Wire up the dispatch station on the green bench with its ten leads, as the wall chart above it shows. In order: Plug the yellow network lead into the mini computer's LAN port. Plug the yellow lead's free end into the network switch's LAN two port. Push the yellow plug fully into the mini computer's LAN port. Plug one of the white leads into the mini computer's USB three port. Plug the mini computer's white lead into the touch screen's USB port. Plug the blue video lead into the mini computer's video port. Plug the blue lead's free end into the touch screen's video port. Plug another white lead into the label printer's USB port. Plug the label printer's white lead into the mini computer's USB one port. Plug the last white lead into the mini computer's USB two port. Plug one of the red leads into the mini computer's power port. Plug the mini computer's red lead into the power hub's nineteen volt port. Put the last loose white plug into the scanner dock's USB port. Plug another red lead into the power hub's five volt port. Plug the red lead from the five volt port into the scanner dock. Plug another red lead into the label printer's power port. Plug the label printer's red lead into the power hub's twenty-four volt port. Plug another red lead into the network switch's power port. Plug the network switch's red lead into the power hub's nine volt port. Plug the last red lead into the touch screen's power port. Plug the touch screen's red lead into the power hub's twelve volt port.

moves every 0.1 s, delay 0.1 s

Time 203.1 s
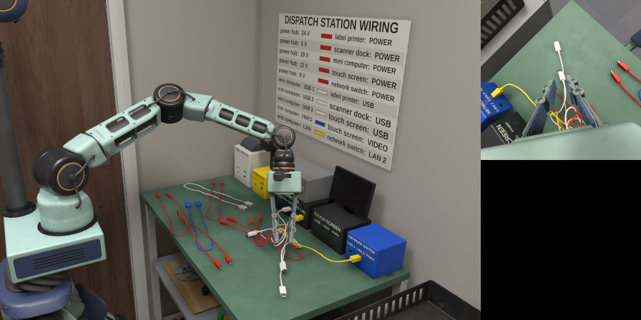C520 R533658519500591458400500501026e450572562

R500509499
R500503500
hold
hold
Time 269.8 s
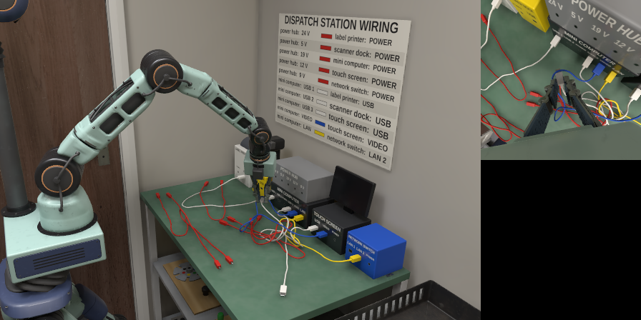C520 R520656584511593536596500471016e450540523

R498505520502539498500
R501508522502537498500
R508514524501530498500
R514518525500521498500
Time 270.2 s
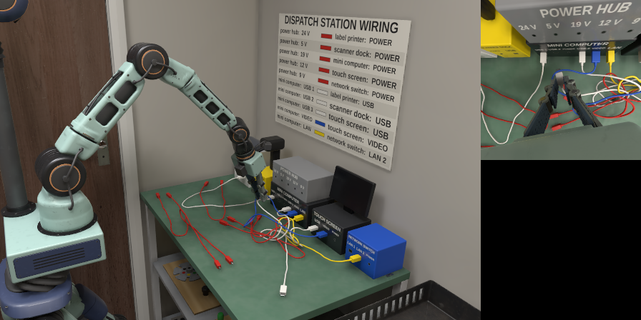C520 R520658592532591527564501423016e439538541

R515518519500510498500
R512514511500503499500
R507508504
hold
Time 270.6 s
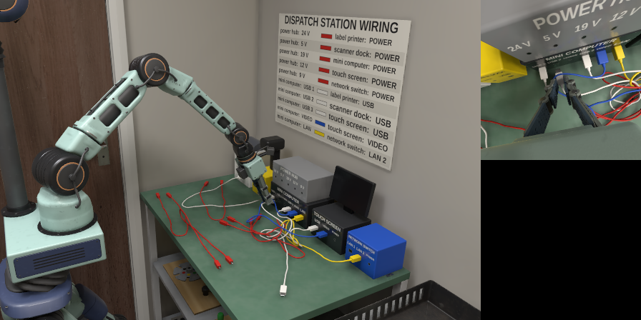C520 R525665600538590520547500412016e437547555

hold
hold
hold
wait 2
R493494494
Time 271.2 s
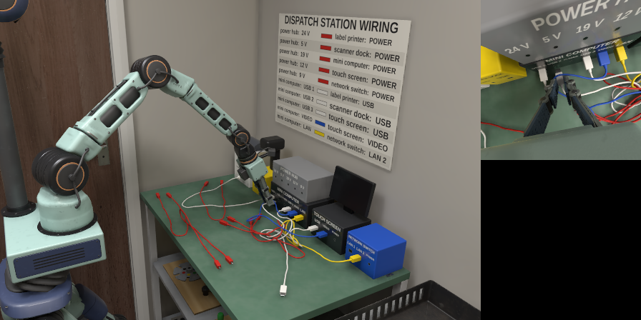C520 R526666601538590520548500412016e438548555

R486488486
R482485478
R481487473
R483489469498500504500
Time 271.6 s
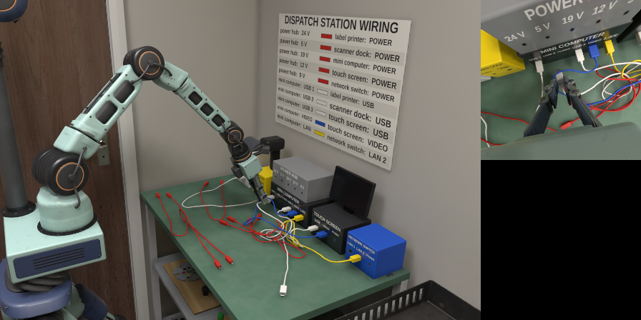C520 R520661593539590521548500412016e435541551

R486492469496501508500
R490495469493503513500
R493496472491504517500
R495498472490505520500
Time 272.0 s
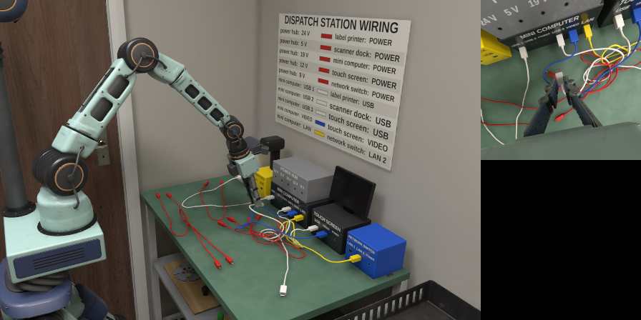C520 R514658580526596514545500411016e432535545

R495499473489506522500
R494499473490506523500
R494500473490505523500
R494501472491505521500
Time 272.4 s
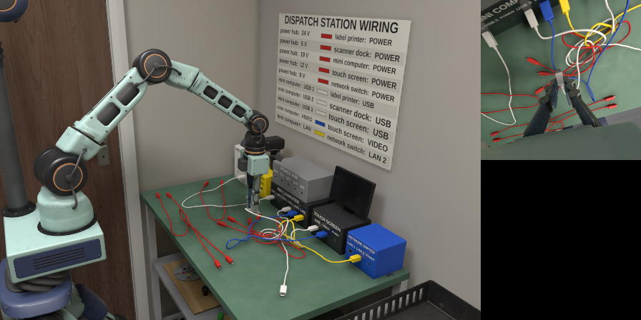C520 R512657568494600498538500407016e441543546

R493502472493505519500
R493501476495503514500
R494501482497502508500
R496501491498501504500
